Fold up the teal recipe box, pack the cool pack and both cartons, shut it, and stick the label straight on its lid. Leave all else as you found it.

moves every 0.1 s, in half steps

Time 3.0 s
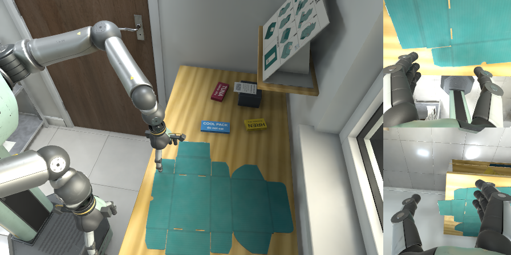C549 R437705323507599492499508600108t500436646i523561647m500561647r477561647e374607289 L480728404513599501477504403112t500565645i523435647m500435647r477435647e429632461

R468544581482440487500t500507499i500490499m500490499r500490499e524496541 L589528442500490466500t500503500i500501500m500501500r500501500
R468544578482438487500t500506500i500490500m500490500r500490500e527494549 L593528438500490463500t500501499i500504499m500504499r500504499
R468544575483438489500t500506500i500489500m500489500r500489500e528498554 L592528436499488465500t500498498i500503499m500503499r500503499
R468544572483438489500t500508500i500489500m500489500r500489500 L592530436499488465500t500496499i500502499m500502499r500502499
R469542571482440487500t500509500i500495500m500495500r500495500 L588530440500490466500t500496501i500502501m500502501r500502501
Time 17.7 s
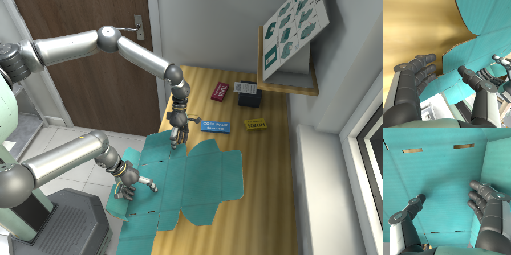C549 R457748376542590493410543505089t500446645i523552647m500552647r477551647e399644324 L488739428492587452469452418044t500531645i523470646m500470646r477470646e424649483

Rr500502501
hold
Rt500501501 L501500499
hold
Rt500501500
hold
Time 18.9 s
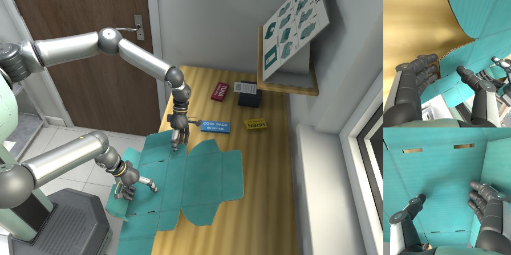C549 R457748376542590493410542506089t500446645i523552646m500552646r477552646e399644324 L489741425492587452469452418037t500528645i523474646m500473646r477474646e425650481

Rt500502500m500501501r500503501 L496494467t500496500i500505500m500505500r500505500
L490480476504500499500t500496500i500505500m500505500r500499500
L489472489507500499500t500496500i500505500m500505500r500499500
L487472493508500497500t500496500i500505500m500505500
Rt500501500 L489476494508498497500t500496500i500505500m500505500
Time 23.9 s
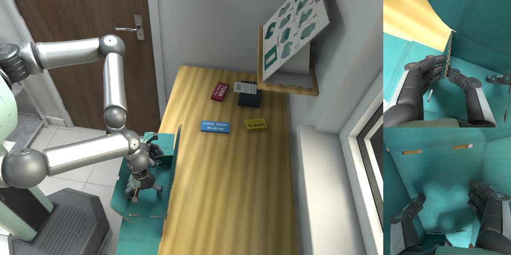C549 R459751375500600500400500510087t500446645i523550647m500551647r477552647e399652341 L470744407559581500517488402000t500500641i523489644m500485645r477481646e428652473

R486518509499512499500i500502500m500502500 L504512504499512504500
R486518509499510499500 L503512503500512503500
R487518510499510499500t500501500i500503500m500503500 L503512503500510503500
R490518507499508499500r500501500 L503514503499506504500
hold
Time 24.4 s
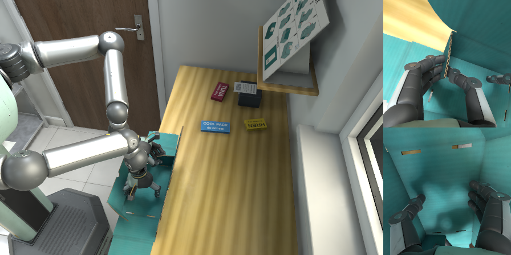C549 R458751376499600500402499518088t500445645i523551647m500551647r477552647e399653340 L471744408559581495508488401000t500500641i523489644m500485645r477481646e426652478

hold
hold
R493494504503510494500t500505500i500497500m500497500r500496500 L496514501499502493500
R493470504506518489500t500508500i500493500m500493500r500493500 L492516500496502484500
R499438499507522484500t500511500i500490500m500489500r500490500 L487516501497500483500
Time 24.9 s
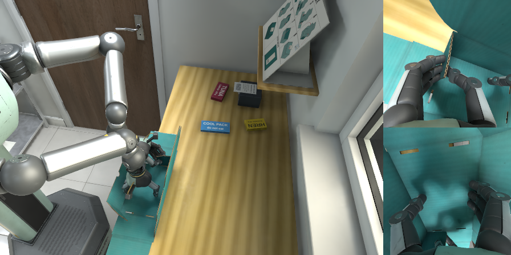C549 R457749377503600502403502524083t500449645i523549647m500549647r477549646e399650334 L471745408564577494507486401000t500500641i523489644m500485645r477481646e426653480

R496420493508526483500t500510500i500489500m500488500r500489500 L487512501497500483500
R499422476513534484500i500488500m500488500r500488500
R501436456517538486500t500505500i500488500m500489500r500488500 L492506500499500499500
R505458429521544490500t500505500i500495500m500495500r500495500
R507476408525548491500t500508500i500495500m500495500r500495500e464508383
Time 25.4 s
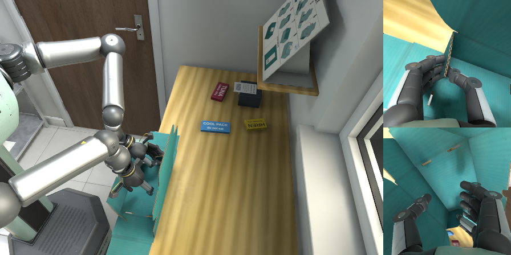C549 R458731368518598511417509556057t500459645i523533647m500533647r477534646e396643308 L470745408570571493505484401000t500501641i523490644m500485646r477481646e425655480

R507490397527546493500t500505500e453516380
R508498395528540491500t500505500r500497500
R510514400527526487500t500505500m500499500
R510528408523510486500t500509498i500495499m500495499r500495499
R508530426518502487500t500501500i500499500m500499500r500499500
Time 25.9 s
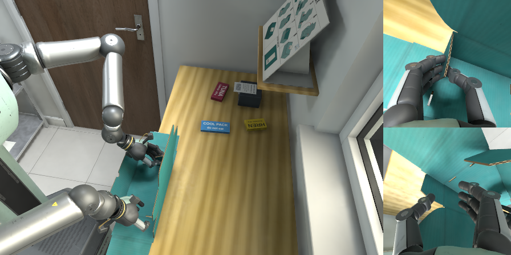C549 R461732342533591527438499578045t500467645i523530647m500530646r477530646e380651278 L470745408570571493505485401000t500501641i523489644m500485646r477481646e425655481

R504522450513498490500t500502500i500499500r500499500
R500512475506496494500t500499501i500502501m500502501r500502501
Ri500501500m500502500
Ri500501500m500501500r500501500
R499500501
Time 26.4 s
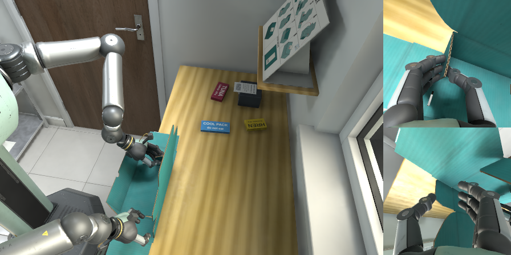C549 R462736335536587533436497577045t500468645i523530647m500530647r477530647e374654272 L470745408570571493505485401000t500501641i523490644m500485646r477481646e425655481

hold
L497506500
R499500501
hold
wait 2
R518516490500496486500
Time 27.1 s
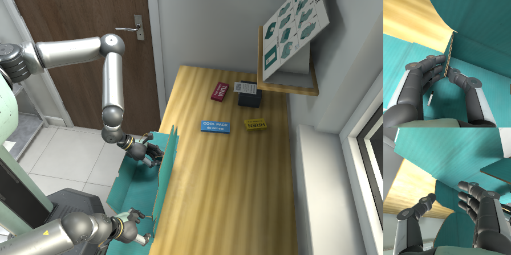C549 R462736335536587533436497577045t500468645i523530647m500530647r477530647e375654272 L470745408570571493505485401000t500501641i523490644m500485646r477481646e425655481

R535532484500494475500
R535532504499500482500
R528516534499510493500
R519506552500520503500
R509500551501530510500e538498544
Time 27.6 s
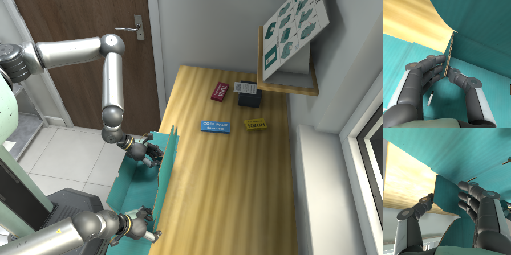C549 R471742339547583530440505580045t500468645i523530647m500530647r477530647e377660276 L470745408570571493505485401000t500501641i523490644m500485646r477481646e425655481

R494498540503542514500e533498541 Le501498496
R485496527506554517500e526502534
R482496521507560518500
R483494523507562518500
R485494527510562516500 Lt500484490i500511496r500511497
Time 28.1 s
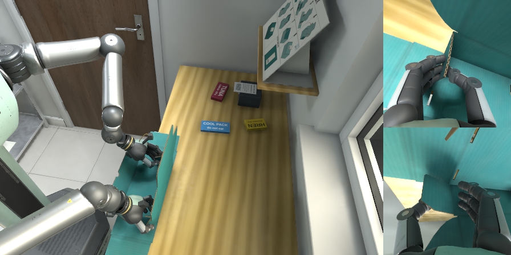C549 R467741348543590511491492599046t500467645i523530647m500530647r477531646e385661287 L470746408570571493506485401000t500501641i523490644m500485646r477480646e425655480

R485494533510554513500
R480498548496524513500
R476502561479490516500
R480504562470464516500
R486504551472452514500t500503499
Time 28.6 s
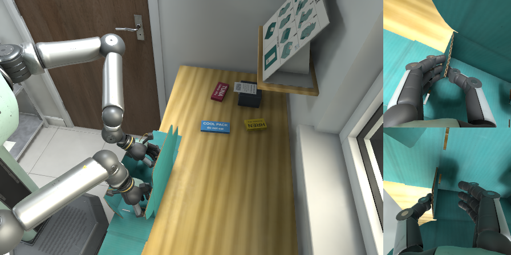C549 R463742359534594499497502600047t500465645i523530647m500530647r477530646e394659304 L470746408570571493506484401000t500501641i523490644m500485646r477480646e425655480

R490504538477454511500t500504499 L494510500
R492502525484466507500e516474549 L493516499
R496500516492480503500t500505499 L492520497
Rt500505499 L492520497
L493520499
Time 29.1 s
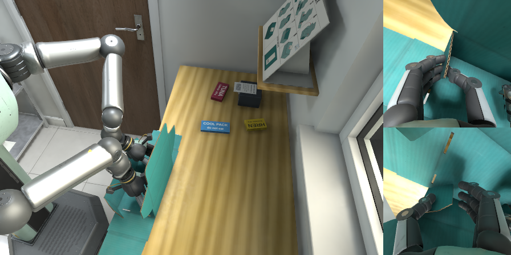C549 R462742365529595494472514595045t500468645i523530647m500530647r477530646e397655314 L469747408571570493506484401000t500501641i523490644m500485646r477481646e425656480

L493518499
Li500510497r500511496
Rt500503500
R497496500t500501500i500502500m500502500r500502500
R492476503499498501500t500496500i500506500m500506500r500505500e501470501
R484454501499492501500t500491500i500509500m500509500r500509500e500450497
R479442496493474501500t500486500i500511500m500511500r500511500e496454484 L494518500
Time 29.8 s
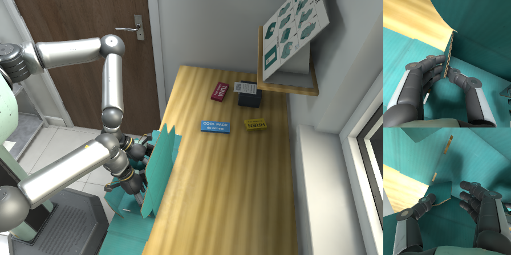C549 R460737366529596495469515594052t500466645i523535647m500535647r477535646e397649313 L469747408571570493506484401000t500501641i523490644m500485646r477481646e425656480

R476440490489456503500t500482500i500511500m500511500r500512500e491462475
R473442485487446504500t500481500i500512500m500512500r500512500e489462469
R466446480486440506500t500487500i500512500m500512500r500512500
R449462466486438503500t500491500i500511500m500511500r500510500
R433476451487436501500r500507500
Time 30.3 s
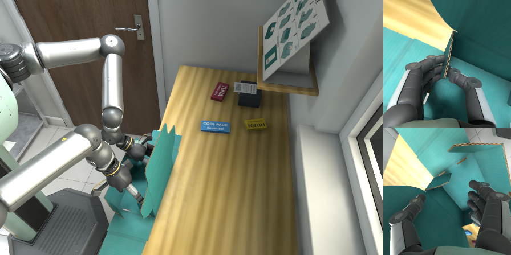C549 R451723361529596497428523565090t500445645i523552647m500552647r477552647e393638303 L469747408571570493506484401000t500501641i523490644m500485646r477481646e425656480

R421490435490438501500
R412500427493438501500
R406514424492440497500
R404530424489444489500
R408556434486454475500e422532411
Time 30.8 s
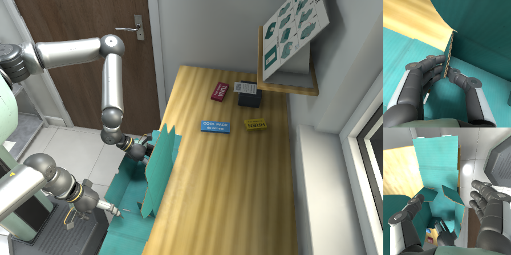C549 R427725342532595505406531514095t500443645i523556647m500556647r477556647e376638275 L469747408571570493506484401000t500501641i523490644m500485646r477481646e425656480

R414576442486466463500
R429570458489478466500
R448556468490484473500
R458552475491486475500
R462544479494488477500
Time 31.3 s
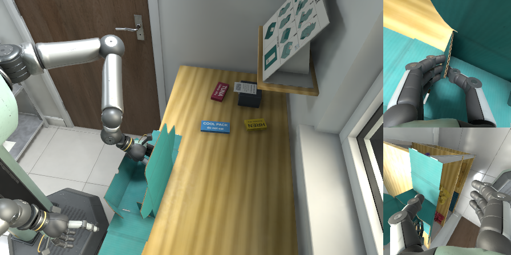C549 R410743331557582505418557489096t500443645i523556647m500556647r477556647e355655257 L469747408571570493506484401000t500501641i523490644m500485646r477481646e425656480

R466536480494492483500
R476526482494494486500
R489514489
R499502496499498496500
hold
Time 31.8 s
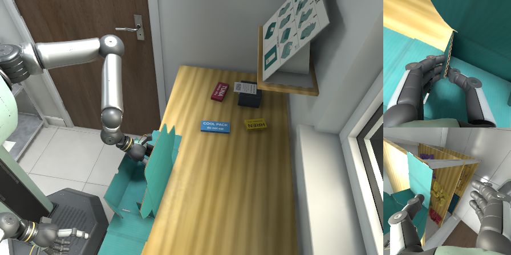C549 R404748327565576505425564483096t500443645i523556647m500556647r477556647e336665251 L469747408571570493506484401000t500501641i523490644m500485646r477481646e425656480

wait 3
R501500501
hold
hold
R500504503
R503526503500500497500
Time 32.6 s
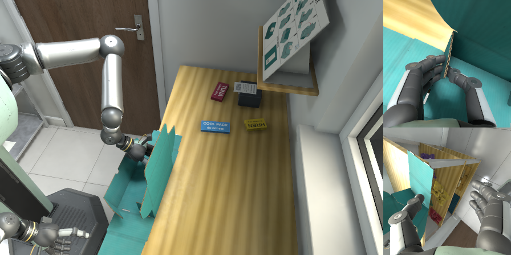C549 R405749327565576505426565483096t500443645i523556647m500556647r477556647e336665251 L469747408571570493506484401000t500501641i523490644m500485646r477481646e425656480

R504550501497498494500
R506572497494498492500
R508584494494498489500e499578524
R517578491494498489500e494576525
R528562489496500490500e506552523
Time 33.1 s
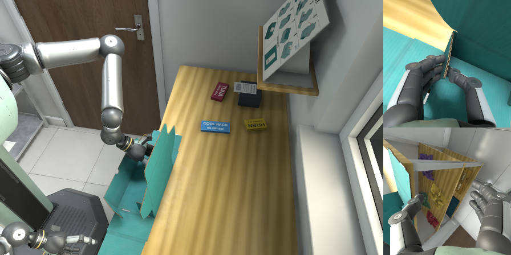C549 R408767326570571503431569479096t500443645i523556647m500556647r477556647e335681255 L469747408571570493506484401000t500501641i523490644m500485646r477481646e425656480

R544538487496500493500
R557514489
R558492490501500499500
R548474494507502499500
R533456501514506500500
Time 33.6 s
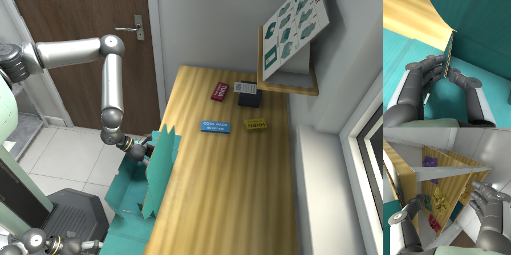C549 R421769323573568503433572480096t500443645i523556647m500556647r477556647e340682257 L469747407571570493506484401000t500501641i523490644m500486646r477481646e425656480

R517440511520508500500
R513432521525508500500
R516436527533508501500
R523440531535508501500
R527444535533506501500e514476497
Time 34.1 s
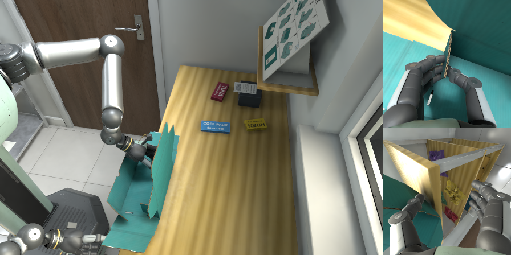C549 R426753329573566515432574504095t500443645i523556647m500556647r477556647e337676254 L469747408571570493506484401000t500501641i523489644m500486645r477482646e425656480

R527448538528506503500
R524456535523504506500
R516474524513502504500t500498500
hold
R500498503501500501500t500498499
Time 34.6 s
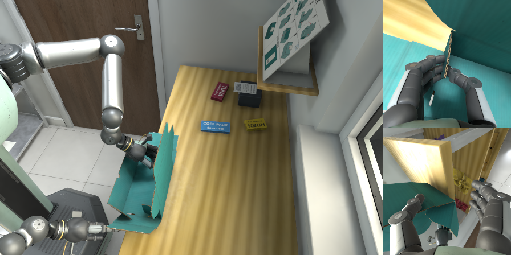C549 R431744336572565524431570519096t500443645i523556647m500556647r477556647e342672254 L469747407571570493506484401000t500501641i523489644m500486645r477482646e425656480

hold
R500500500500500500500
hold
R499500501t500501500
R501486518504504504500t500505501i500497500m500497500r500496500 L499508501501502513500
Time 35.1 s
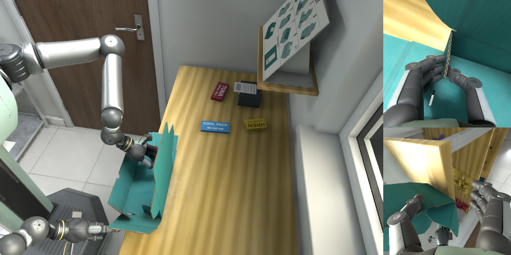C549 R431744336572565524431569519096t500442644i523556647m500556647r477556647e341672254 L469747407571570493506484401000t500501641i523489644m500486645r477482646e425656480

R504468541509510511500t500509501i500493500m500493500r500493500 L506494497503502523500
R507462558504516513500t500511501i500490500m500490500r500490500 L508490497503500520500
R511466568499522513500t500509500i500489500m500489500r500489500 L504496499501500513500
R514474571496526510500t500507500i500489500m500489500r500488500
R514480568497526508500t500505500i500489500m500488500r500488500e628494596
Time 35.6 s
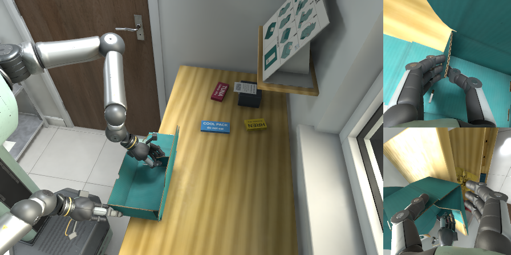C549 R433737350568572515428561533073t500453645i523543647m500543647r477543647e363670265 L471745407563577494507486401000t500501642i523489645m500486646r477482646e426653479

R513484558500520506500t500505500i500488500m500488500r500488500 L493514504499502496500
R511488540500512503500t500507500i500488500m500488500r500501500 L484528507497502486500
R507492521501506501500t500508500i500489500m500494500 L482530507499500484500
R506494508t500510500i500495500m500495500
R506496503t500512500i500496500m500499500
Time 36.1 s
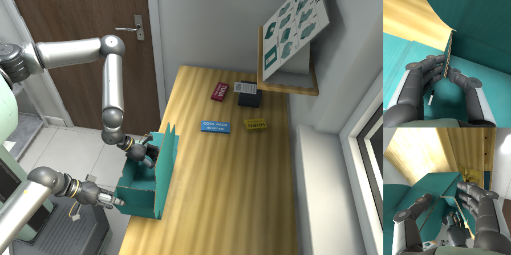C549 R436734358568573508431559541055t500459645i523529647m500531647r477539647e377670279 L470747408571570493506484401000t500501642i523489645m500486646r477482646e425656480

R506496503t500512500
R504496504t500509498i500494498m500493498r500494499 L490518501
R504496504t500516495i500490497m500488497r500488499
R506496503
R506496503t500511497i500492499m500489498r500491499
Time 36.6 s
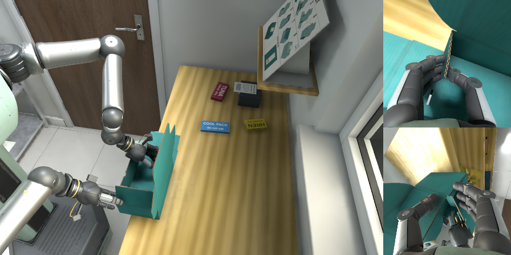C549 R437733358568573508431559541036t500473643i523519645m500527646r477531646e377669278 L470747408571570493506485401000t500501642i523489645m500486646r477482646e425656480

R506496503t500505500m500491500r500495500
R507496501t500500501i500500501m500493500r500498500
R507494501r500499500
R508494500i500502501
R507496499
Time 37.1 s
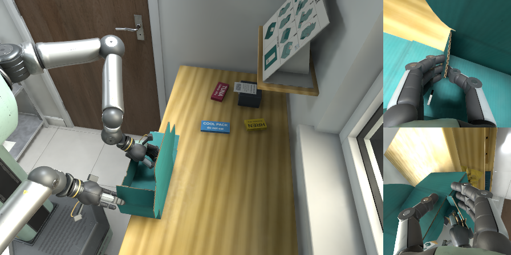C549 R438732357567573508430559541036t500473644i523517645m500526647r477530646e377668278 L470747408571570494506485401000t500501642i523489645m500486646r477483646e425656480

R506496500
R506496500t500502500i500499500m500493499r500497500
hold
Rt500501500r500498500
Rt500500501i500500501m500494499r500499500
Rt500499500i500501501m500495499
hold
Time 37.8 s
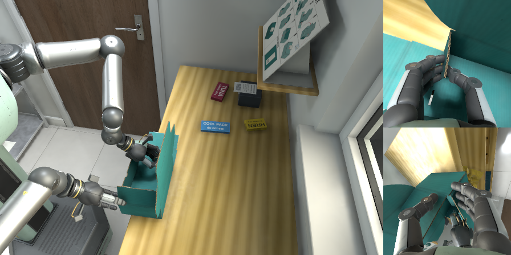C549 R439732357567574508430559541036t500472644i523517646m500525647r477530646e377668278 L470747408571570494506485401000t500501642i523489645m500486646r477483646e425656480

Rt500498500i500501500m500496499r500501500
R501498507 L496510499500502508500
R501496516497500500500 L503496497500502517500
R501494524497498500500 L506492497500502517500
R501498533 L501496499501502510500
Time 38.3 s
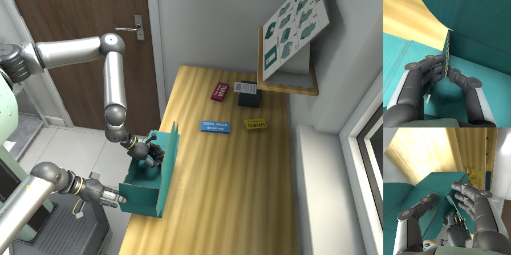C549 R439731360567574507430559540036t500470644i523518646m500524647r477531646e379667280 L471745408565576494507486401000t500501642i523487645m500485646r477484645e425654480

R501502535497496506500t500502500i500499500m500497500r500499500
R501506535496490516500t500503500m500496500r500498500e528480534 Lt500482489i500514495r500506498
R504508535490482533500t500504500e540440545 Li500516494r500504498
R506512534482476550500t500503500e551410571
R506516525476474552500t500501500m500497499e548408579 Le500502497
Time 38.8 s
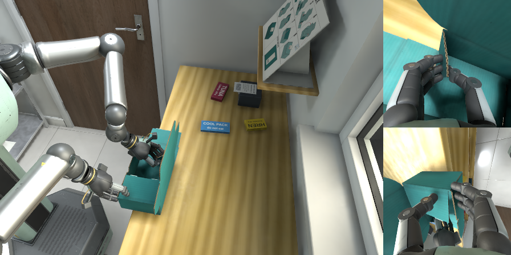C549 R439733366544590505412541524033t500472644i523517646m500522647r477529646e389656292 L472745409565576495508486401000t500502643i523485646m500485646r477485645e426654480

R506520517477474542500e534428573
R504520510485480527500i500500501r500501500e523458557
Rt500500501e510486527
R500512500501498504500i500499500
R500510500m500501500
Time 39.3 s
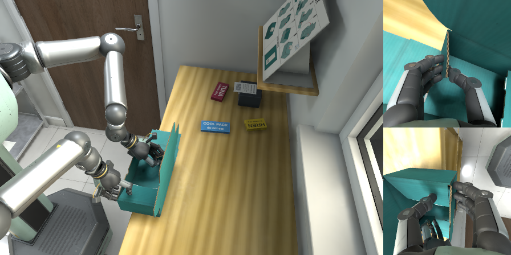C549 R440736368529596500405528511034t500470645i523520647m500521646r477530646e394645303 L471745408565576494507486401000t500501643i523488645m500486646r477484645e426654480

Rr500501500
Rt500500499 Lt500481487i500512496
hold
hold
Rt500502500m500499500
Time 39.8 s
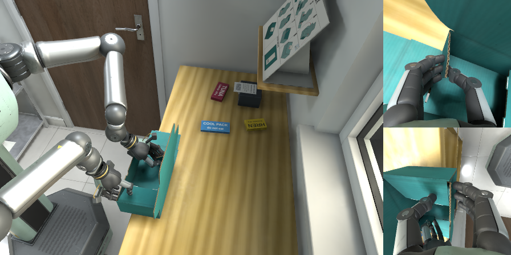C549 R440736368528596501405528511035t500469644i523520647m500522646r477530646e394645303 L471745408564576494507486401000t500501642i523488645m500485646r477483645e426654480

Rt500504500i500497499m500498500r500498500
Rt500505500i500496499m500497500
R497506497499498504500i500497499m500498500
R500518494493494513500t500501500i500502500m500504500r500501500e509488528
R500522492487484524500t500495500i500511500m500512500r500504500e513476547
R499512487487468533500t500492500i500514500m500515500r500506500e511462554
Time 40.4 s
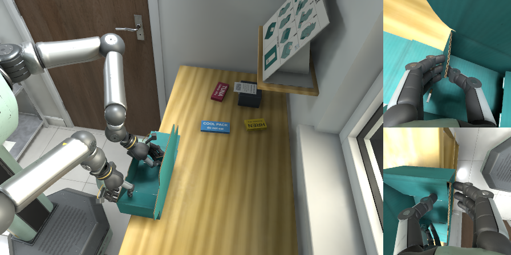C549 R440738367520598497402520505036t500470644i523522647m500524646r477530646e395642308 L471745408564576494507486401000t500501642i523489645m500485646r477482645e426654480

R497498483490452535500t500492500i500513500e507460547
R497496477490436527500t500494501e503468531
R499498476493426516500t500495501e501478521
R501500473493418507500e499480510
R507502473492412503500e499486507
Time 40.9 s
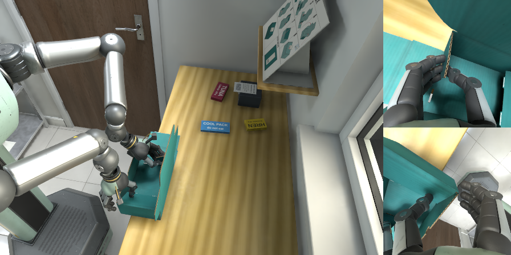C549 R440738362503600493416499446056t500461645i523535647m500535646r477535646e396633315 L471745408564576494507486401000t500501642i523489645m500485646r477482645e426654479

R513502479493412501500
R517502483492412500500t500501500
R520500486489412497500
R518500490487422496500t500502500
R510500496492456497500
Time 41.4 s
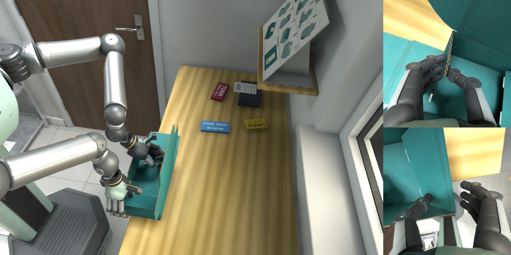C549 R445738358512599489479492402057t500461645i523535647m500535646r477535646e395627318 L471745408564576494507486401000t500501642i523489645m500485646r477482645e426654480

R503500497497486500500t500503500
hold
Rt500503500
hold
R497502497t500501500i500497500m500498500r500498500
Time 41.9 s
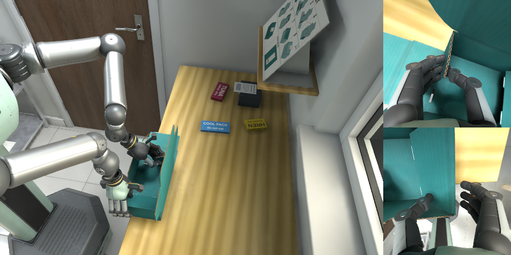C549 R446738358512599489486491401055t500462645i523535647m500535646r477535646e395627318 L471745408564576494507486401000t500501642i523490645m500485646r477481645e426654480

R499510499497500497500t500500499i500495500m500495500r500495500
R499518499496500496500i500495500
R499520499496500496500t500499500i500495500m500495500r500495500
R499520499496500496500i500495500m500495500r500495500
R499520499497502494500i500495500m500495500r500495500
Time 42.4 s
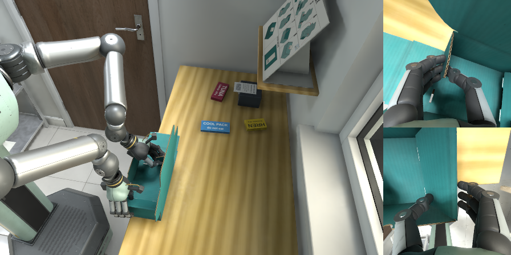C549 R446741358515598487485489402050t500463644i523529647m500530646r477529646e396629320 L471745408564576494507486401000t500501642i523490645m500485646r477481645e426654480

R500522497497502494500i500495500m500495500r500495500
R500522497496500496500i500495500m500495500r500495500
R500520497496500496500i500495500m500495500r500495500
R500518497496500496500i500495500m500495500r500495500 Lm500513495r500508499
R500516497i500495500m500495500r500495500
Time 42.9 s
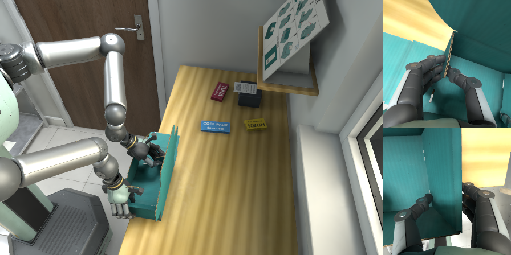C549 R447747357519597483484486402043t500462645i523521647m500522646r477521646e397633322 L471745408564576494507486401000t500501642i523490645m500485646r477481645e426654480

R499510499499500499500i500495500m500495500r500495500
R499504499501500499500i500500499m500495500r500495500
R497500497508500497500t500502500i500498499m500499500r500499500
R497500497514500497500t500513498i500493498m500495498r500496498
R497500497517500497500t500523494i500488496m500491496r500491496
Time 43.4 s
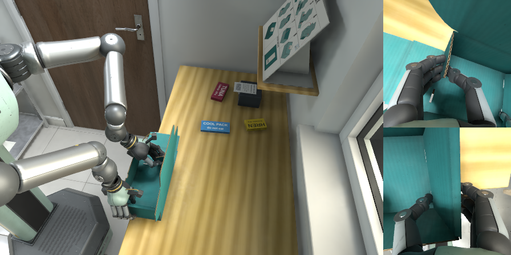C549 R447748357521597488484491402038t500463645i523519646m500518646r477518646e396633318 L471745408564577494507486401000t500501642i523490645m500486646r477481646e426654479

R497498497517500497500t500528492i500486495m500487495r500487495
R499498499517500497500t500520494i500488496r500488496
R499496499517500497500t500519495i500485496m500486496r500485496
R499496499520500497500t500518494i500486496m500486496
R500496497520500497500t500517494i500487496m500487497r500487496
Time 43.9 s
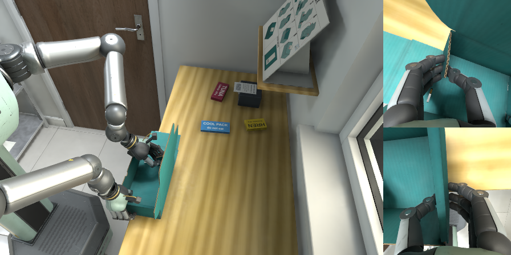C549 R447749356523597503484507402011t500479642i523508643m500508643r477508644e393634306 L471745408564576494507486401000t500501642i523488645m500485646r477483646e426654480

R500496497518500496500t500517494i500489497m500489497r500488497
R500494500518500496500i500490498r500489497
R500496500518500496500t500515494i500490497m500490497r500489496 Lt500481487i500513495m500513494r500505499
R500496500517500497500t500516494i500490497m500490497r500488496
Rt500517493m500490497
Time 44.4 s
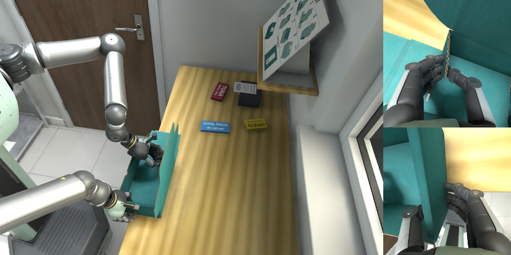C549 R446749355525595518484522404005t500481643i523503644m500503644r477504644e389637295 L471745408564576494507486401000t500501642i523488645m500485646r477483646e426654480

Rt500518492
hold
hold
R501494507496500499500t500513495i500495498m500494498r500492497
R503492511489500500500t500503499i500499499m500499499r500498499
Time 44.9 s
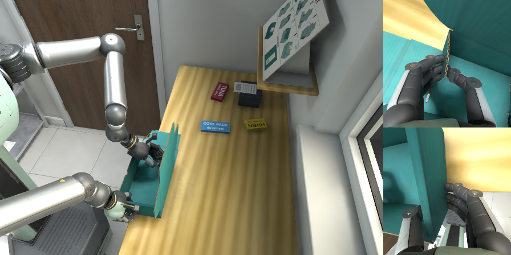C549 R446749356525595517484521404005t500481643i523502644m500503645r477504645e389637295 L471745408564576494507486401000t500501642i523488645m500485646r477483646e426654480

R504490516484502501500t500499500i500501500m500501500r500501500
R504490516484502501500
R504490516484500501500t500498500m500500499r500500499
R503490514484500501500t500498500i500499499m500499499r500499499
Rt500496501i500500499m500501499r500501499 Li500515494r500504499
